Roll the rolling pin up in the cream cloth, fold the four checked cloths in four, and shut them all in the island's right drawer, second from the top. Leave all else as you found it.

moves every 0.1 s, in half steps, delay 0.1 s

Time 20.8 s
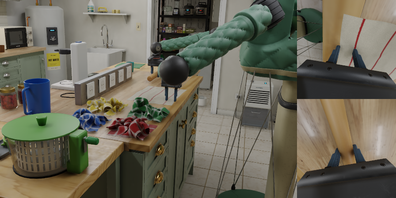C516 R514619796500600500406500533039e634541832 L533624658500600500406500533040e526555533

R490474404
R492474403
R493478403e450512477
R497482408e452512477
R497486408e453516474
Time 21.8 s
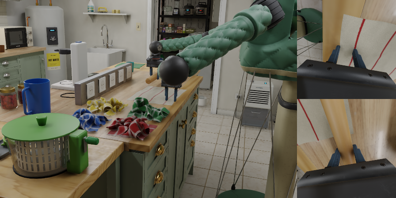C516 R512613749500600500406500534039e617547822 L533624658500600500406500533040e526556533

R512500390
R514498394
R515500397
R517500399500500500500e447522453
R516500407
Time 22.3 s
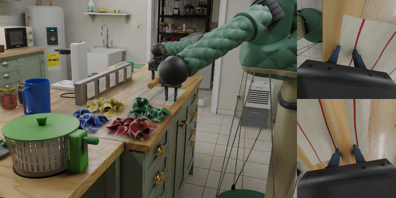C516 R516614718500600500406500534039e602556810 L533624658500600500406500533040e526556533

R517500416
R519504428
R517504441
R517506452
R515510459
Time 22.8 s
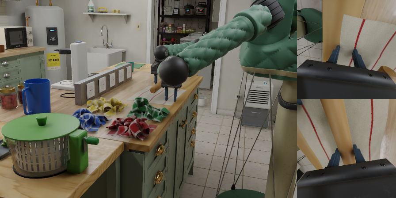C516 R519616701500600500406500534039e596560802 L533624658500600500406500533040e526556533

R515514465
R515516469500502500500
R512516479
R510514486
R506510494
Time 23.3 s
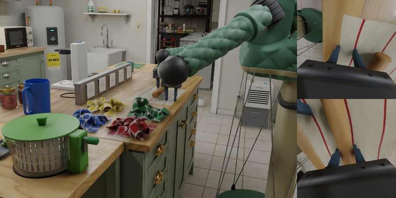C516 R522621692500600500406500535039e593565796 L533624658500600500406500533040e526556533

R504506499
R501504502
R503502501
hold
R502496499
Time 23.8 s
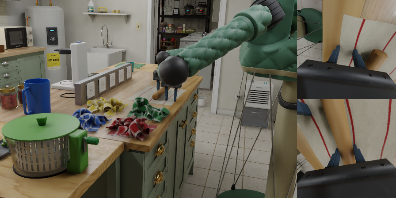C516 R522623692500600500406500535039e593566796 L533624658500600500406500533040e526556533

hold
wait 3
R503496503
R504496505
hold
hold
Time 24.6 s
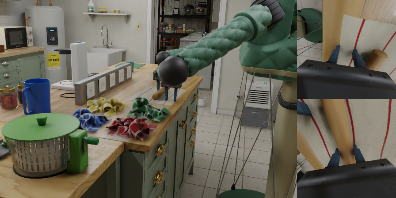C516 R522623692500600500406500535039e593566796 L533624658500600500406500533040e526556533

hold
R503496501500500500506
hold
R503498501500500500510
R503498501500500500508
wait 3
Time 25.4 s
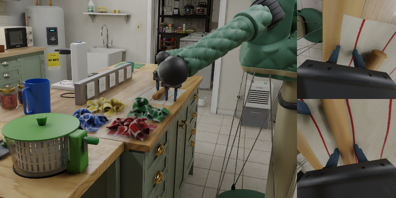C516 R522623692500600500406500535047e594566796 L533624658500600500406500533040e526556533

hold
R503498501498500501511
hold
hold
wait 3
R503470501
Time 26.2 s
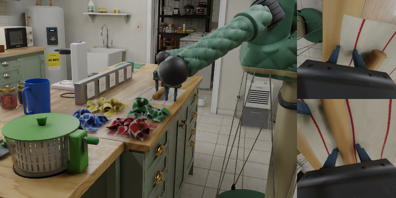C516 R522623693500600500406500535058e594566797 L533624658500600500406500533040e526556533

R503446501
R503440503
R510454505502500499494
R526466514e506482517
R545478525500500500487e523486530
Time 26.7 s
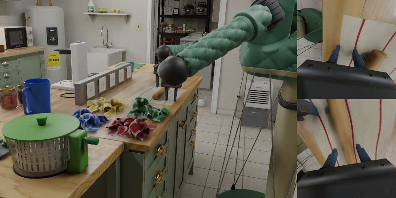C516 R523613693500600500406500535058e592562798 L533624658500600500406500533040e526556533

R568486536
R583492539500500500496
R587506537500498500500
R581524533500498500495
R567538527500498500500
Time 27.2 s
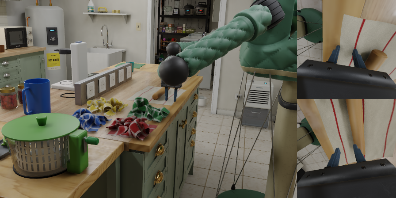C516 R540610701500600500406500535041e605560809 L533624658500600500406500533040e526556533

R550544521500498500500
R529540511
R511532502
R502524499
R502520499
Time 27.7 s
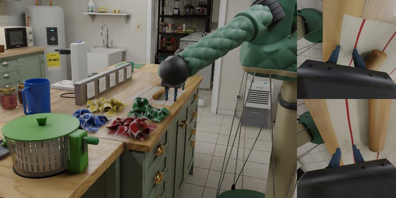C516 R551620706499600500406499533036e615563814 L533624658500600500406500533040e526556533

R502512499
R502508499
R502504499
R502502499
hold
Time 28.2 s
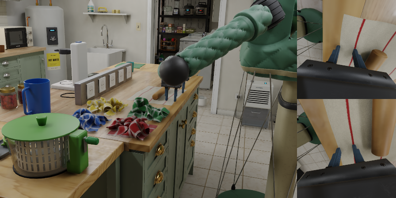C516 R551624705500600500406500534036e616565813 L533624658500600500406500533040e526556533

hold
R500500500500500500494 L500500500500500500493
R498500501500500500490 L498500501500500500490
R496500501 L496500501
R497500503500500500496 L497500503500500500490
R497500503 L497500503500500500493
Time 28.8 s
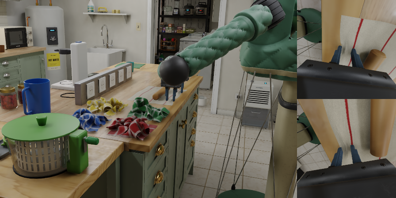C516 R550624706500600500406500533022e616565813 L532624658500600500406500533026e526556533

R497500503500500500495 L496500501500500500492
R496500501 L496500501
R496500501501500502495 L496500501501500502496
R496500501 L496500501
R497500503500500500497 L496500501500500500495
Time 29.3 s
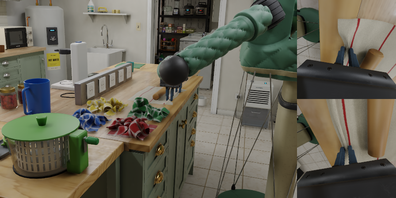C516 R549624706500600500406500533012e615564813 L531624659500600501406500533014e525555534

R497500503 L496500501
R497500503500500500497 L497500503500500500497
R496500501 L497500503
L496500501498500501495
R498500501 L496500501
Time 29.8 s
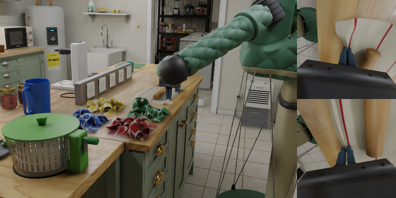C516 R547624707500600500406500533006e615564813 L530624659501600501406500533002e525555534

R499500503 L496500501
R499500503
hold
hold
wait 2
R500492500 L500492500
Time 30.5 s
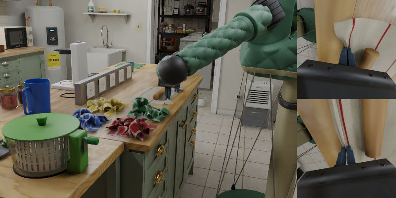C516 R547624707500600500406500533006e615564813 L529624660500600500406500533002e525555535

R496484501 L498484501
R494480502 L496480501
R495478504500500500490 L495478504
R495476504499500496500 L495476504499500496500
R495476504497500491500 L494476502497500491500
